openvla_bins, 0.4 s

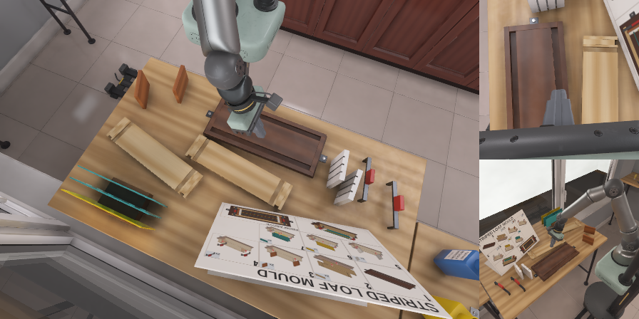R 56 -72 637, 38 47 80, -40 86 -31, 0. Base. Camera 701, 1 -33 -94

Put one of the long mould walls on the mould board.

99 158 146 128 132 139 93 128 128 128
